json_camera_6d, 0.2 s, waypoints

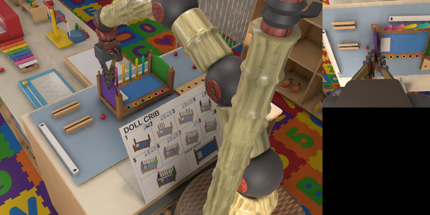R -207 -109 1313, -5 71 70, 78 -41 47, 6. Base. Camera 1037, 5 -71 -70
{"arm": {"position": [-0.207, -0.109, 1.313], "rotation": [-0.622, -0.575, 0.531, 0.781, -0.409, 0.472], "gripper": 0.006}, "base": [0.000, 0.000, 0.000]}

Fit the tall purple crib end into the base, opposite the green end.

{"arm": {"position": [-0.207, -0.107, 1.314], "rotation": [-0.622, -0.576, 0.531, 0.781, -0.409, 0.472], "gripper": 0.030}, "base": [0.001, 0.000, 0.000]}
